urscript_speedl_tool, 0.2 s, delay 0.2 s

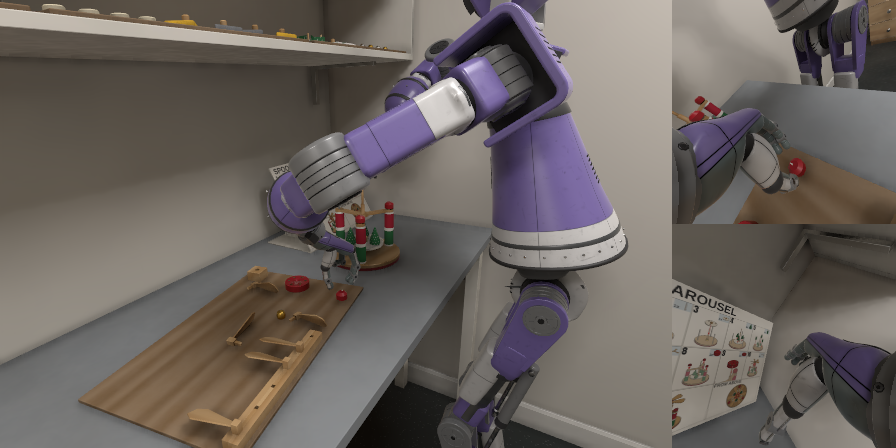R 109 249 1311, -5 91 42, -11 -42 90, 96, tips 15 -12 123, 21 106 124, 4 106 125, -13 107 122. L -8 441 847, -1 100 1, -86 0 -52, 39, tips 15 -20 124, 24 -74 125, 7 -74 125, -10 -40 66. Base. Camera 501, -1 33 94, 100 4 0

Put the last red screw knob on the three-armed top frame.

speedl(in_tool([0.000, 0.000, 0.000, 0.00, 0.00, 0.00]), a=5) # right
rq_move(0) # right
set_thumb([0.000, 0.000, 0.000]) # right
set_index([0.000, 0.000, 0.000]) # right
set_middle([0.000, 0.000, 0.000]) # right
set_ring([0.000, 0.000, 0.000]) # right
speedl(in_tool([0.005, -0.003, 0.046, 0.01, 0.06, -0.01]), a=5) # left
rq_move(151) # left
set_thumb([0.000, 0.000, 0.000]) # left
set_index([0.000, 0.000, 0.000]) # left
set_middle([0.000, 0.000, 0.000]) # left
set_ring([0.000, 0.000, 0.000]) # left
set_base([0.000, 0.000, 0.00])
